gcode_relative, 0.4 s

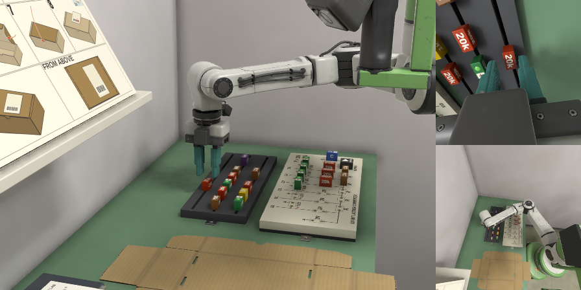R 812 -217 42, -1 -1 -100, 100 -8 0, 29. Base. Camera 439 1061 530, 25 -92 -30, -96 -26 0

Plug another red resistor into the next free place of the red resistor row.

G91 G1 X0.9 Y-0.1 Z-0.3
